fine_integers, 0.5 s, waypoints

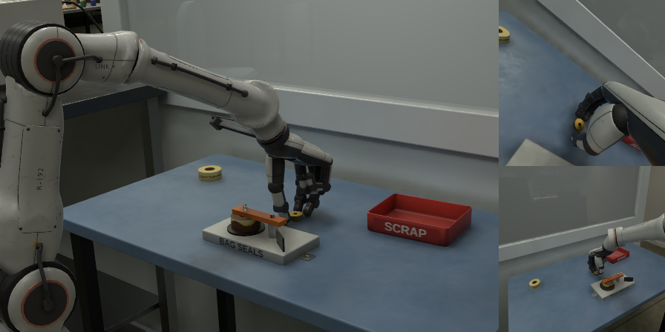R 649 -17 23, 0 0 -100, 100 5 0, 36, tips 21 38 177, 34 95 178, 9 96 178, -14 58 88, -31 56 81. Base. Camera -379 -959 569, 66 69 -30, 71 -70 -5
64926,-1685,2297,21587,22804,-27,3592,2100,3808,17651,3410,9501,17780,866,9558,17814,-1412,5780,8781,-3097,5601,8100,0,0,0

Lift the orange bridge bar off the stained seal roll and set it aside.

64920,-1628,3398,21582,22801,-27,3619,2117,3783,17655,3408,9511,17778,862,9610,17825,-1404,5697,9355,-2996,5569,8422,-3,-1,0
